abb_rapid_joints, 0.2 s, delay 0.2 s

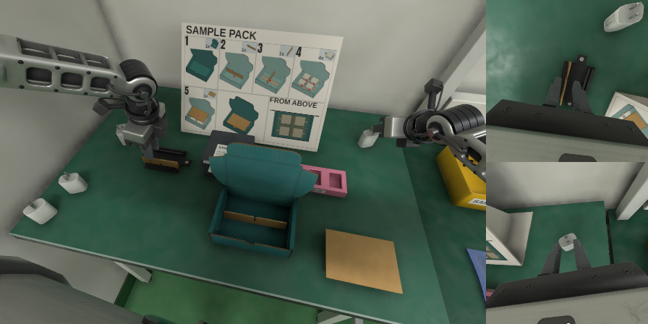R joints 54 33 -62 69 -132 42 -162, 663 -196 95, 67 22 -71, 30 -95 -1, 25. L joints 94 58 -123 95 -99 67 -44, 432 367 71, -1 17 -98, 100 9 0, 22. Torso joints 448. Base. Head 17 52. Camera 112 22 535, 59 18 -78, 30 -96 0
T_ROB_R: MoveAbsJ [54.3,32.7,-62.0,68.6,-132.4,41.7,-161.6], vmax, fine, tool0;
T_ROB_R: g_MoveTo 25.2;
T_ROB_L: MoveAbsJ [93.6,57.6,-123.1,94.9,-98.8,66.7,-44.1], vmax, fine, tool0;
T_ROB_L: g_MoveTo 22.3;
Set_torso [447.9];
Set_base [0.0,0.0,0.0];
Set_head [17.2,51.5];

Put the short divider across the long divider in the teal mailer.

T_ROB_L: MoveAbsJ [89.1,56.0,-123.5,91.3,-100.1,62.5,-44.3], vmax, fine, tool0;
